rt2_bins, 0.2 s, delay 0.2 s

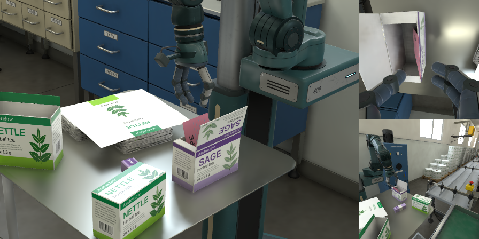R 86 -406 163, 18 0 -98, -98 1 -18, 31, tips 0 -23 122, 10 22 123, -10 22 123. Camera 870 -1244 666, -63 64 -43, 70 71 3

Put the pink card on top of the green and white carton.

0 128 128 128 129 128 127 179 128 128 128 128 128 128 128 128 128
